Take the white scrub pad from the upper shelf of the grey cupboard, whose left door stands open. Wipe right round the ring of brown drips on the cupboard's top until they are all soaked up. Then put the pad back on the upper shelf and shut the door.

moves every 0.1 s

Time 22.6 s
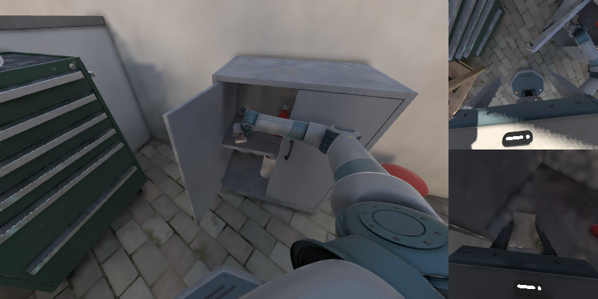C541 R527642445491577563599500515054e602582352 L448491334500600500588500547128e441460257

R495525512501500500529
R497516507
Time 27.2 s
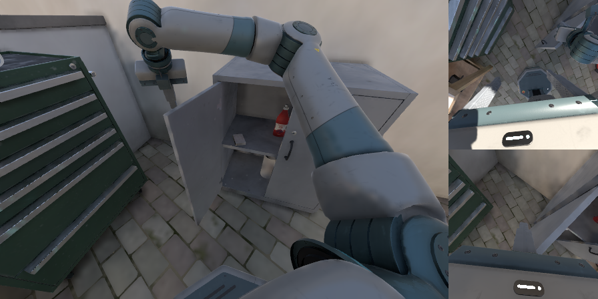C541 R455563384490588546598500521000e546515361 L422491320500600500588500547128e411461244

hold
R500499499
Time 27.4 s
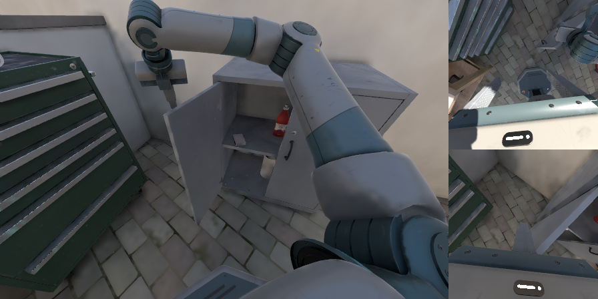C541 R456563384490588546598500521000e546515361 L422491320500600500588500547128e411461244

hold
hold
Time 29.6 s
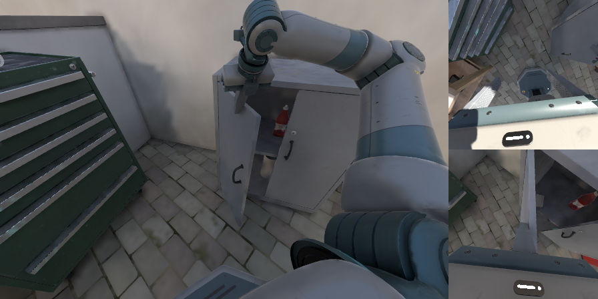C542 R513559372489588546597501523000e603521347 L419487316500600500588500547128e408457240

R558499528e547524475
R552499532e540522477
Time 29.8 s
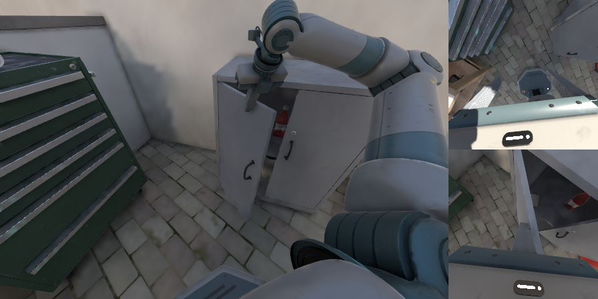C542 R523559376489588546597501523000e611525343 L419487316500600500588500547128e408457240

R547499534
R541499534
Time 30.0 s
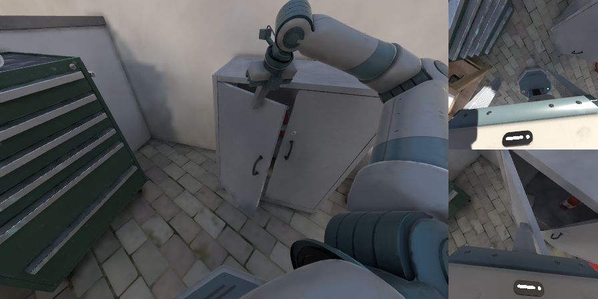C541 R533563385489588546597501523000e619532342 L422491320500600500588500547128e410461244

R536499533
R530498532
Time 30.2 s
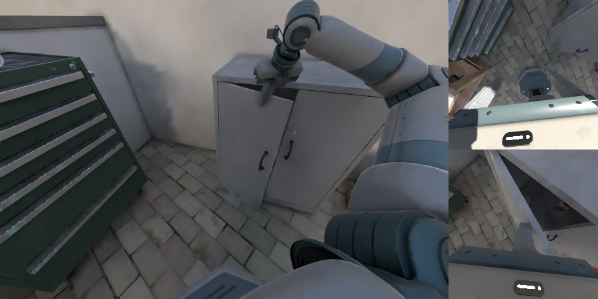C541 R539563390489588545597501523000e623535340 L422491320500600500588500547128e410461244

R526498531
R522498530
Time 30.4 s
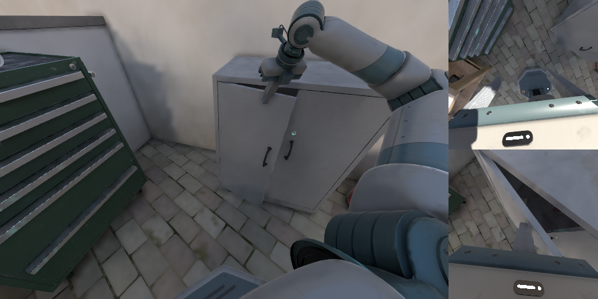C541 R544563396489588545597500522000e625536339 L422491320500600500588500547128e410461244

R519499528
R516499525
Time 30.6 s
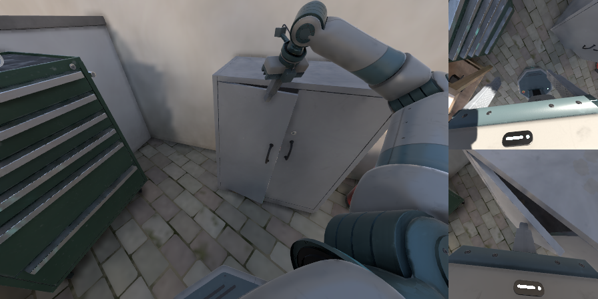C541 R547563400489588545597500522000e625537338 L422491320500600500588500547128e410461244

R513499523
R510498520
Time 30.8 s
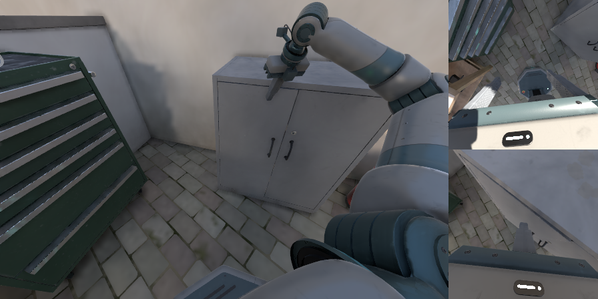C541 R549563404489588545597500522000e626538338 L422491320500600500588500547128e410461244

R508498516
R505498510
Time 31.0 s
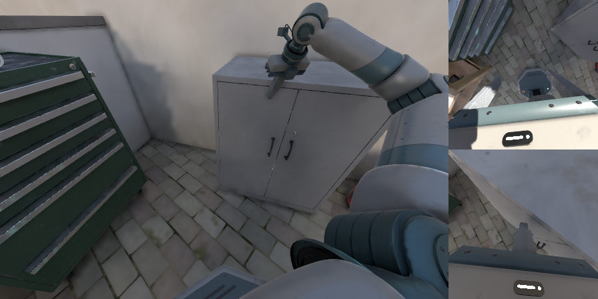C541 R551563407489588546597500522000e626538338 L422491320500600500588500547128e410461244

hold
hold
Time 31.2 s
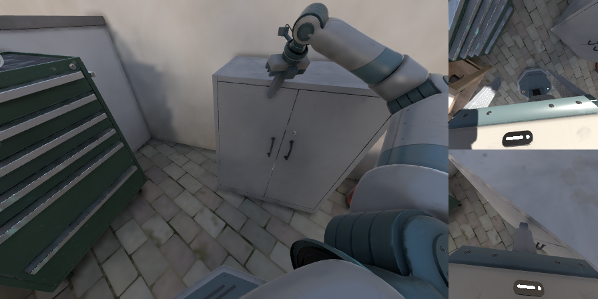C541 R552563408489588546597500522000e626538339 L422491320500600500588500547128e410461244

R500499500
hold
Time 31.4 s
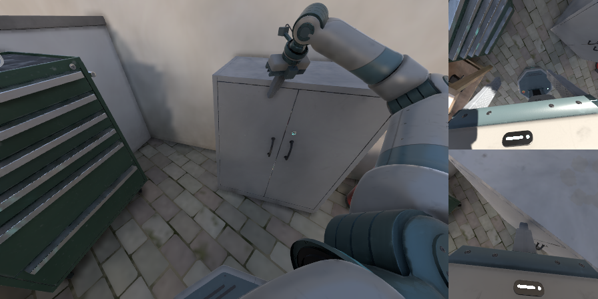C541 R552563409489588546597500522000e625538339 L422491320500600500588500547128e410461244

hold
R496495489500500500518
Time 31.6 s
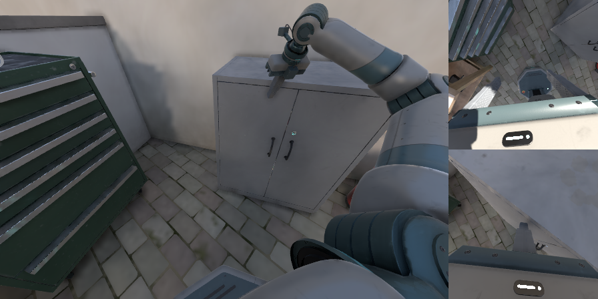C541 R552563409489588546597500522000e626538339 L422491320500600500588500547128e410461244

R493491477500500500540
R488483462500500500540e501490497
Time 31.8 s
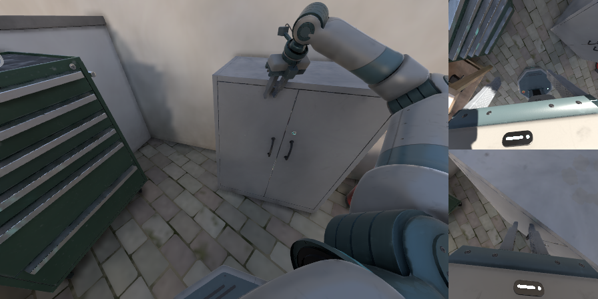C541 R551563406489588546598500522040e626538338 L421491320500600500588500547128e410461244

R485477452500500500540 L500499498
R483472447500500500540
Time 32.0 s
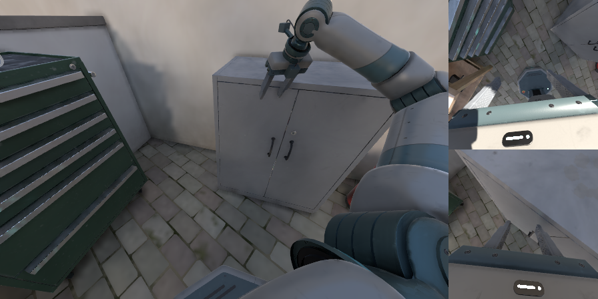C542 R546556397489588546597500523081e623532335 L419487316500600500588500547128e408457240

R483470448500500500540
R486472455499500500533
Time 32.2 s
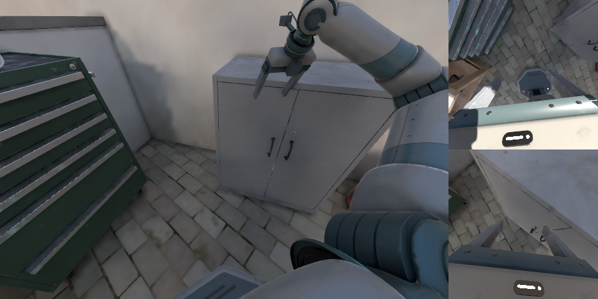C542 R543551389489588547597500522121e623530335 L419487316500600500588500547128e408457240

R490478464
R494486477
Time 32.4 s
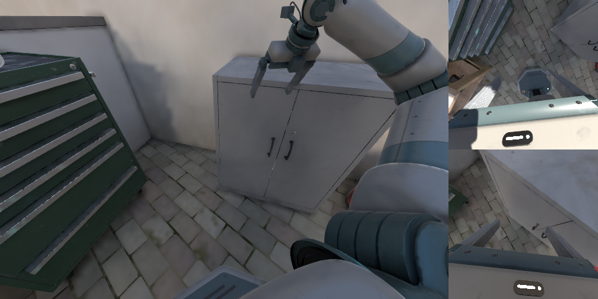C542 R541547382489588546597500522128e622527335 L419487316500600500588500547128e408457240

hold
hold
